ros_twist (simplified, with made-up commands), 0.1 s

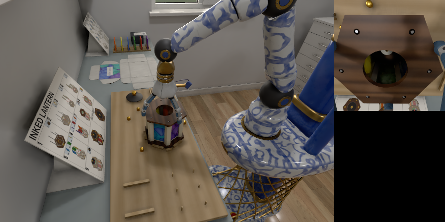R 468 -80 158, 0 0 -100, 47 88 0, 142, tips 0 -93 140, 72 39 145, -71 39 145. Base. Camera 584 487 639, -17 -75 -64, -98 19 3

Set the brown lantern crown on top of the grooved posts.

twist: {linear: {x: 0.002, y: -0.001, z: -0.024}, angular: {x: 0.00, y: 0.00, z: 0.00}}
gripper: {position: 0.140}
thumb: {thumb_x: 0.000, thumb_y: -0.021, thumb_z: -0.009}
index: {index_x: 0.013, index_y: 0.006, index_z: 0.007}
middle: {middle_x: -0.016, middle_y: 0.010, middle_z: 0.008}
cmd_vel: {linear: {x: 0.000, y: 0.000}, angular: {z: 0.00}}
